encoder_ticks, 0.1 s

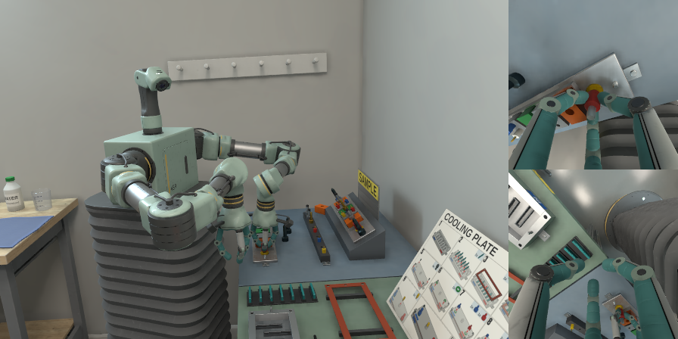R joints 83 42 -81 134 -132 119 101, 357 -160 985, 0 0 -100, -65 76 0, 30, tips 0 -22 147, 20 12 147, -20 12 147. L joints 80 27 -98 122 -132 110 -11, 347 110 892, -12 13 -98, 33 -93 -16, 15, tips 0 15 145, 14 -8 146, -12 -8 145. Torso joints 400. Base. Camera 775 -1135 1502, -33 91 -25, 94 32 -6
2987,2520,1126,3573,544,3406,3196,30,0,-22,147,20,12,147,-20,12,147,2957,2360,934,3435,542,3305,1928,15,0,15,145,14,-8,146,-12,-8,145,400,0,0,2048

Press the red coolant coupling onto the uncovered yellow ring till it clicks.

2987,2520,1126,3571,544,3406,3194,30,0,-22,147,20,12,147,-19,12,147,2946,2359,927,3426,531,3295,1927,25,0,-14,127,-20,16,114,19,10,119,400,0,0,2048
